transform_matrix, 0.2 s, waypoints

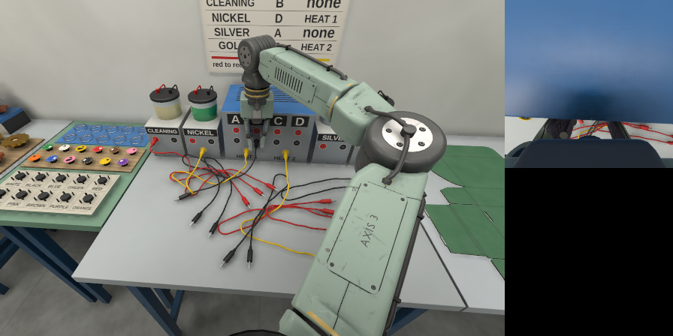R 808 29 898, 1 0 -100, 5 -100 0, 19. Base. Camera 240 5 1300, 75 5 -66, 6 -100 0
matrix: 0.999 0.049 0.009 0.808 0.049 -0.999 0.000 0.029 0.009 0.000 -1.000 0.898; gripper: 0.019
base: 0.000 0.000 0.000

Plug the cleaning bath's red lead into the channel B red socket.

matrix: 0.999 0.040 0.035 0.798 0.040 -0.999 0.002 0.029 0.035 0.000 -0.999 0.927
